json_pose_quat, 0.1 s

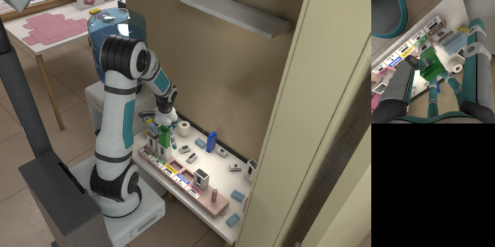R 444 239 214, 10 17 -98, 99 5 11, 22, tips 0 -20 146, 99 -33 140, 11 15 146, -11 15 145, -96 -31 143. Base. Camera -191 -551 1185, 51 53 -68, 74 -68 3
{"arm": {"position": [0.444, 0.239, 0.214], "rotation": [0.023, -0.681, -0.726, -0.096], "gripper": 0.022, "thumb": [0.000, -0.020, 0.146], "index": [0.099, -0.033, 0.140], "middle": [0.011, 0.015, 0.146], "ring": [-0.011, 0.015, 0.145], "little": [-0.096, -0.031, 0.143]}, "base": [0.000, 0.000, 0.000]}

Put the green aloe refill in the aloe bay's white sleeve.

{"arm": {"position": [0.444, 0.240, 0.203], "gripper": 0.008, "thumb": [0.000, -0.006, 0.139], "index": [0.100, -0.033, 0.140], "middle": [0.009, 0.005, 0.142], "ring": [-0.009, 0.006, 0.141], "little": [-0.101, -0.033, 0.139]}}
